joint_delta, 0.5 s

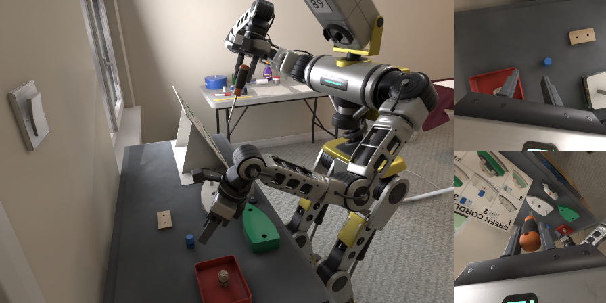R joints 119 51 -72 126 -73 101 -140, 346 -158 371, 39 8 -92, -59 78 -18, 33. L joints 44 8 -11 78 23 -91 159, 618 176 98, 45 -21 -87, -53 -84 -7, 46. Torso joints 400. Base. Camera 783 717 574, -35 -83 -43, -91 41 -4

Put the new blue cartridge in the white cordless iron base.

R500500500500500500500468 L556443480423485458537500 B500500500
